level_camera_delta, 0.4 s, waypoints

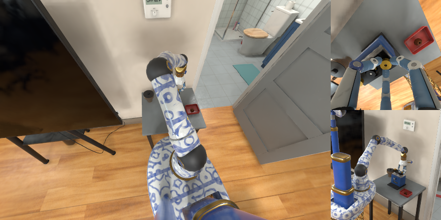R 96 634 615, 0 100 0, 46 0 -89, 21, tips 0 -18 146, 16 10 146, -16 9 146. Base. Camera 1477, 0 83 56, 100 0 0

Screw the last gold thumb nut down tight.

R500499500500586500502t500499500i501501500m499500500 B500500500
